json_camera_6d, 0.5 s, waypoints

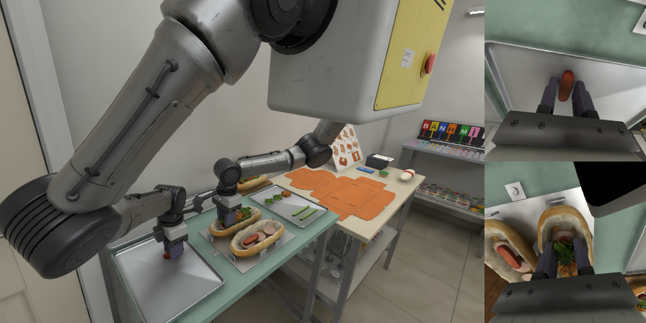R -54 194 773, -4 93 36, -66 -29 69, 29. L -205 262 676, -4 93 35, 66 29 -70, 28. Camera 514, 4 -93 -35
{"right": {"position": [-0.054, 0.194, 0.773], "rotation": [-0.747, 0.208, -0.632, -0.664, -0.291, 0.689], "gripper": 0.029}, "left": {"position": [-0.205, 0.262, 0.676], "rotation": [0.753, -0.206, 0.625, 0.656, 0.290, -0.696], "gripper": 0.028}}

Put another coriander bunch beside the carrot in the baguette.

{"right": {"position": [-0.055, 0.196, 0.773], "rotation": [-0.746, 0.207, -0.632, -0.664, -0.291, 0.689], "gripper": 0.044}, "left": {"position": [-0.205, 0.265, 0.677], "rotation": [0.753, -0.206, 0.624, 0.656, 0.292, -0.696], "gripper": 0.025}}
